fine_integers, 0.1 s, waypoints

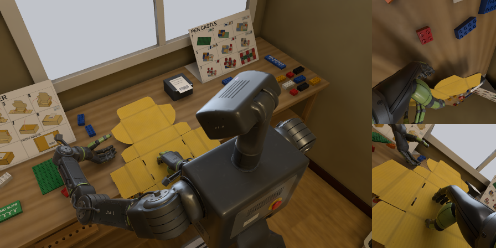R 393 43 18, 31 11 -95, 95 1 31, 56, tips 15 12 124, 21 82 125, 4 83 126, -12 84 122, -27 85 109. L 602 190 80, 12 -99 1, -14 -1 99, 80, tips 14 1 124, 21 -94 125, 4 -94 125, -12 -95 122, -28 -96 107. Base. Camera -264 360 1082, 57 -37 -73, -55 -84 0
39280,4308,1757,20687,21192,4455,5618,1462,1168,12426,2072,8239,12550,436,8333,12581,-1222,8360,12164,-2728,8498,10899,60161,19031,7983,15688,-186,2051,7965,1445,54,12431,2131,-9410,12507,406,-9411,12508,-1250,-9477,12202,-2781,-9579,10665,0,0,0

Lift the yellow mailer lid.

39395,4176,1046,20747,21300,4213,5901,1425,994,12357,2069,8255,12550,430,8592,12594,-1218,8386,12162,-2689,8526,10887,60131,19050,7905,15718,-376,2009,7968,1451,45,12434,2129,-9428,12476,413,-9486,12484,-1246,-9495,12200,-2798,-9643,10683,6,10,-1
